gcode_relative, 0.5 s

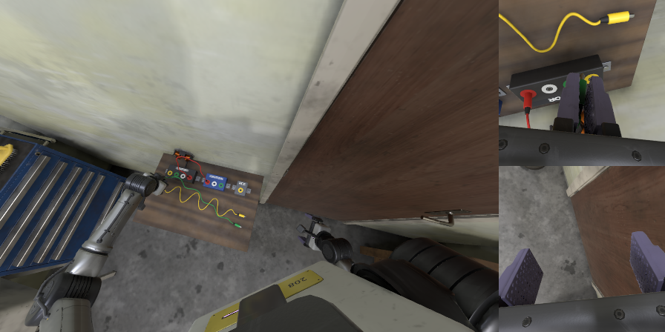R 116 -249 83, 48 9 -88, 72 -61 33, 94. L 535 292 102, 30 -3 -95, 78 58 23, 10. Base. Camera 210 -20 856, 32 -12 -94, -36 -93 0

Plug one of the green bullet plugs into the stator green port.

T2 G91 G1 X19.2 Y-29.7 Z-4.7 A-16.3 B-1.3 C11.9 S0.0
